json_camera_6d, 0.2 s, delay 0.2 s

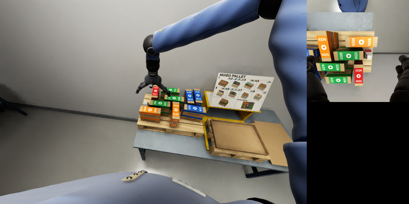R -3 -59 801, 0 64 76, -98 -16 13, 152, tips 0 -119 156, 15 117 161, -15 117 161. Base. Camera 994, 0 -64 -77
{"arm": {"position": [-0.003, -0.059, 0.801], "rotation": [-0.209, 0.748, -0.630, -0.978, -0.160, 0.135], "gripper": 0.152, "thumb": [0.000, -0.119, 0.156], "index": [0.015, 0.117, 0.161], "middle": [-0.015, 0.117, 0.161]}, "base": [0.000, 0.000, 0.000]}

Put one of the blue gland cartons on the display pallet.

{"arm": {"position": [0.030, -0.053, 0.808], "rotation": [-0.471, 0.673, -0.570, -0.882, -0.362, 0.301], "gripper": 0.152, "thumb": [0.000, -0.110, 0.165], "index": [0.015, 0.109, 0.165], "middle": [-0.015, 0.109, 0.165]}, "base": [0.000, 0.000, 0.000]}
